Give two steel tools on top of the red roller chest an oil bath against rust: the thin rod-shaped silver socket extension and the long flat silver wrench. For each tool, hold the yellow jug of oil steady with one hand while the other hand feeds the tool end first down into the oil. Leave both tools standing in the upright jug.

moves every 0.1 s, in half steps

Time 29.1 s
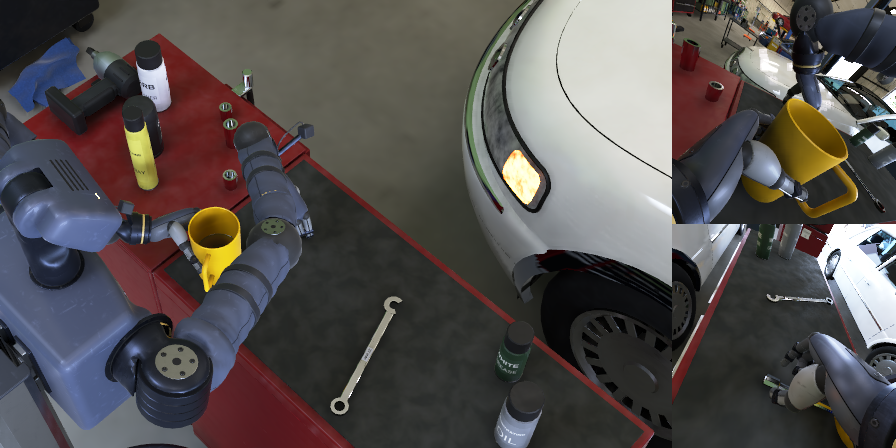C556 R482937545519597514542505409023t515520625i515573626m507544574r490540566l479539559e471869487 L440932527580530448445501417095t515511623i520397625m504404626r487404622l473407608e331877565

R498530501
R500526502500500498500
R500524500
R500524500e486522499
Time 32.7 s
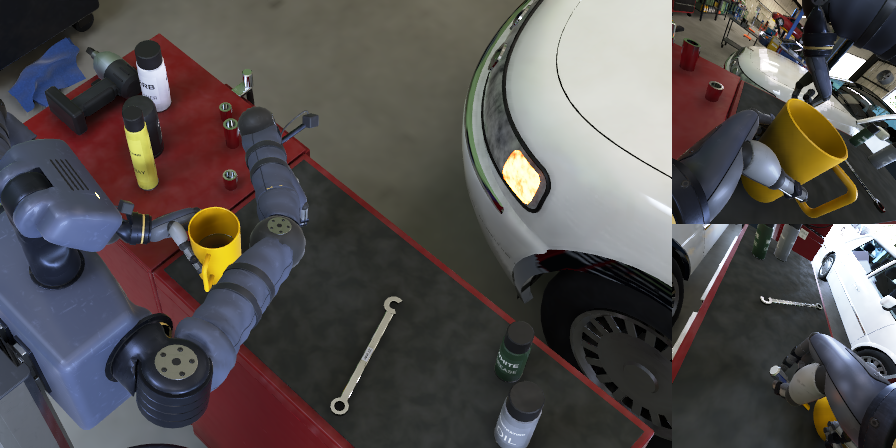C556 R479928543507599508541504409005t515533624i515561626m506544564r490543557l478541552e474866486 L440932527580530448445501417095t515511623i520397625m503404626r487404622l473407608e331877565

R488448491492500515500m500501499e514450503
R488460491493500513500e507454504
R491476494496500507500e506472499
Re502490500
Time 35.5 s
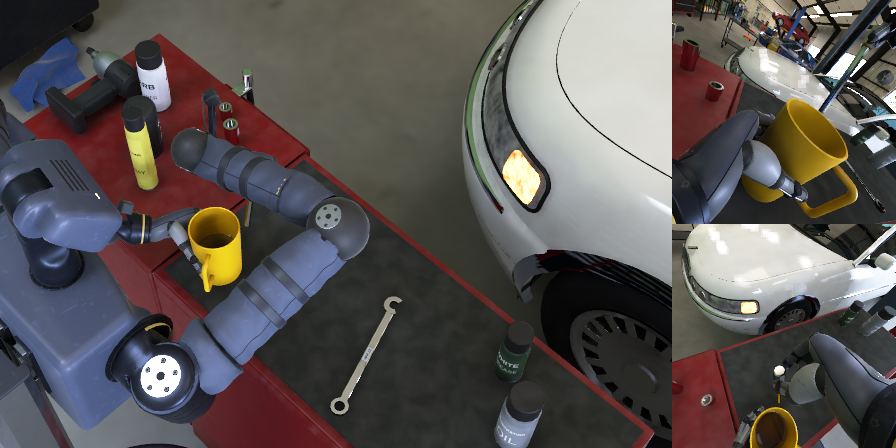C556 R460881534489591541599512500005t515533624i516560625m506545563r490543556l478542551e499821463 L440932527580530448445501417095t515511623i520397625m504404626r487404622l473407608e331877565

R471472483513466497500
R469474482514466495500
R465478481514466495500
R462482478514466495500
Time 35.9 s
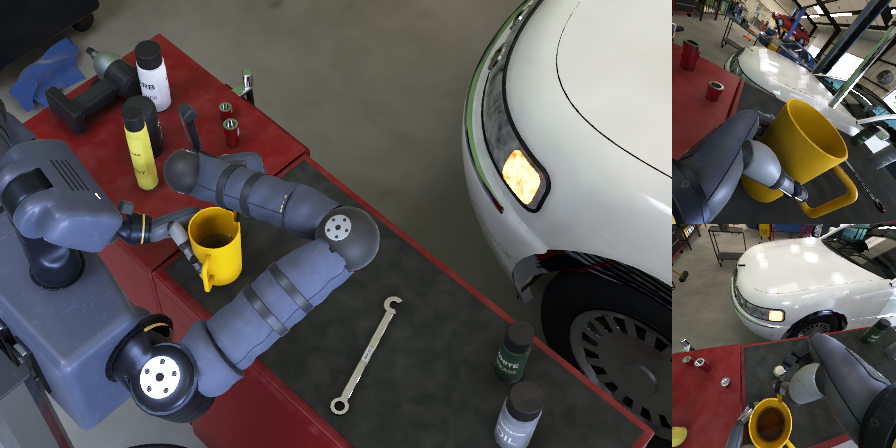C556 R454876531482587546597508524005t515533624i516560625m506545563r490543556l478542551e502818457 L440932527580530448445501417095t515511623i520397625m504404626r487404622l473407608e331877565

R460484478512466495500
R462488480511470497500
R469490484509478498500
R482494489504486499500
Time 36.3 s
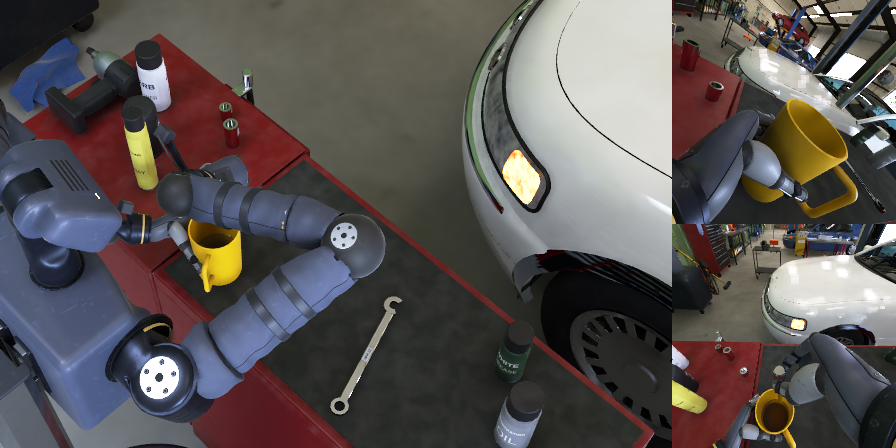C556 R444872526473583548588501548005t515533624i516560625m506545563r490543556l478542551e504818454 L440932527580530448445501417095t515511623i520397625m504404626r487404622l473407608e331877565

R493498496
R499500498
R500500498500500500500
hold
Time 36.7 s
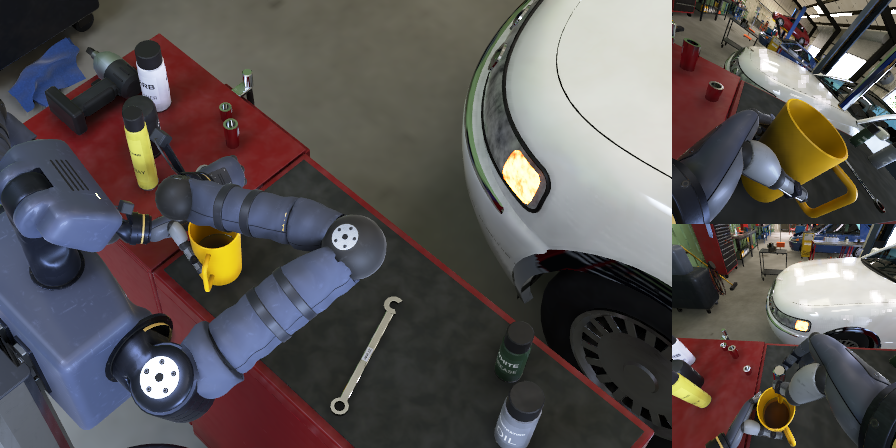C556 R443872525472583548587500550005t515533624i516560625m506545563r490543556l478542551e504818453 L440932527580530448445501417095t515511623i520397625m504404626r487404622l473407608e331877565

R500512500
R500532500502500500500
R502552499
R502566499 Lt501481504r500504501
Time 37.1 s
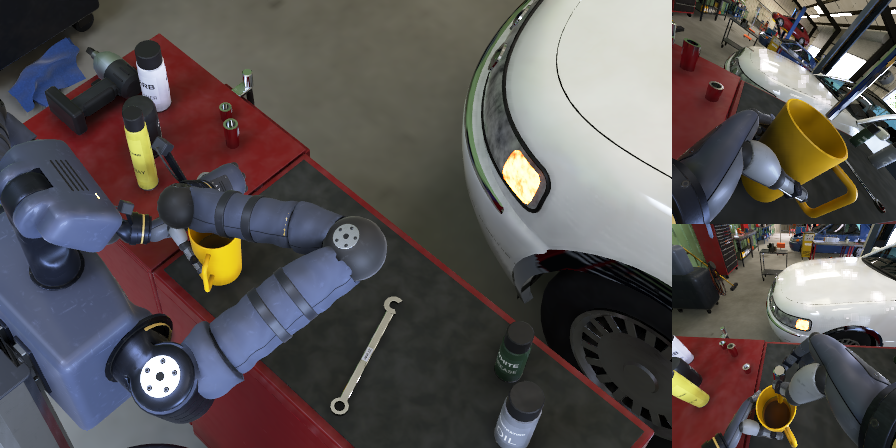C556 R443879525472583549586500550005t515533624i516560625m506545563r490543556l478542551e505822455 L440932527580530448445501417095t515511623i520397625m504404626r487404622l473407608e331877565

R502574499502500500500
R502576499
R500574498502500500500e499546520
R500574498e495546519
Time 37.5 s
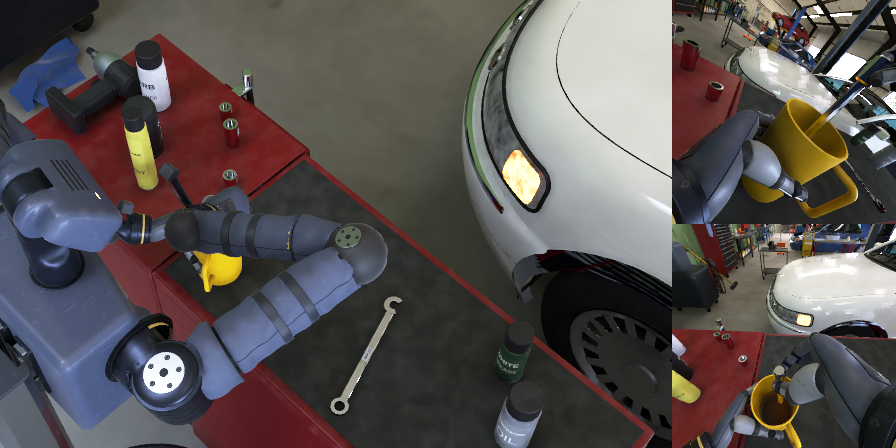C556 R444895526471582550586500550005t515533624i516560625m506545563r490543556l478542551e505833460 L440932527580530448445501417095t515511623i520397625m504404626r487404623l473407608e331877565

R500566498502500500500e499546514
R502556499e500542508
R502542499e498528508
R500534498
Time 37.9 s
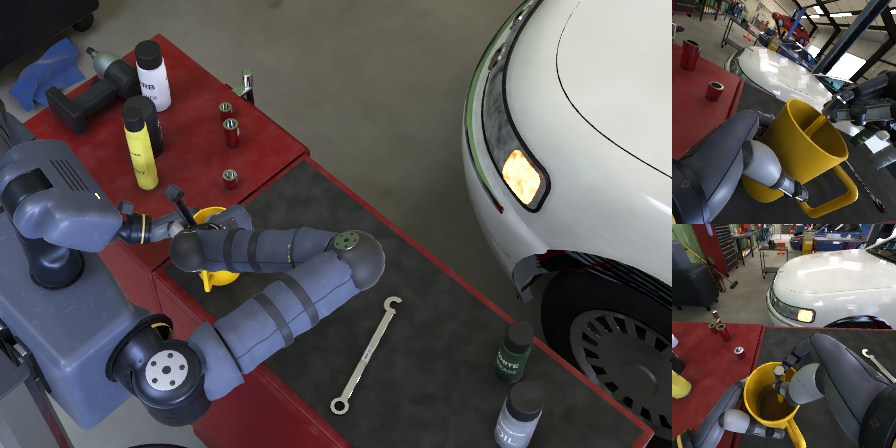C556 R444908525471582550586500550005t515533624i516560625m506545563r490543556l478542551e505842462 L440932527580530448445501417095t515511623i520397625m504404626r487404623l473407608e331877565

R500526498
R500522498
R500512500
hold
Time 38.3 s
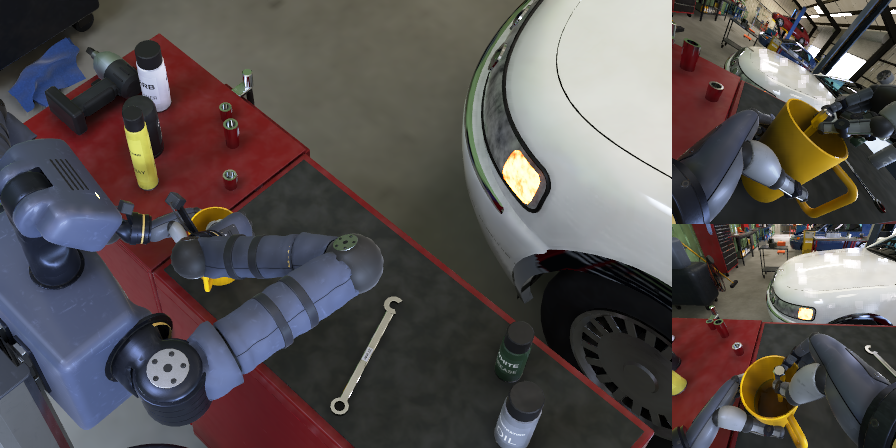C556 R444913525471582550586499550005t515533624i516560625m506545563r490543556l478542551e505845463 L440932527580530448445501417095t515511623i520397625m504404626r487404623l473407608e331877565

hold
R500500498t504526490i505475490
Rt502512496i502489496
Rt500499500i501500500
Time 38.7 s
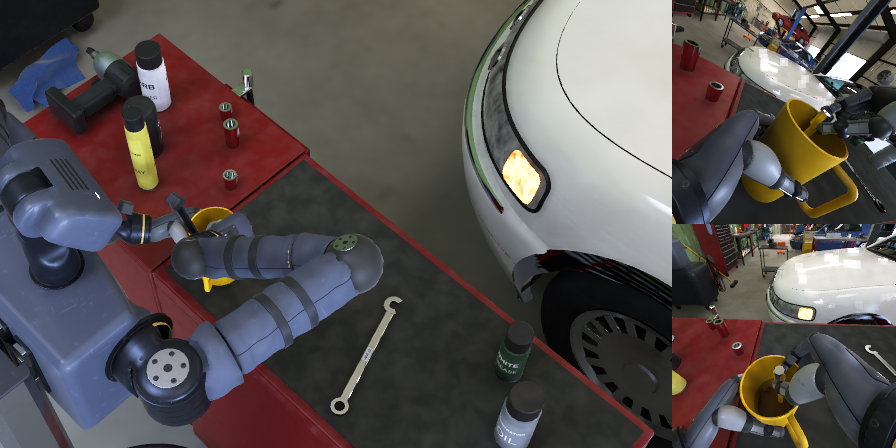C556 R444913525471582550586499550005t516533624i515561626m506545563r490543556l478542551e505845463 L440932527580530448445501417095t515511623i520397625m504404626r487404623l473407608e331877565

Rt500498500i500502500
Rt500497500i500502500
Rt500497500i499503500
Rt500493500i500506500m500500502r500499502l500499501
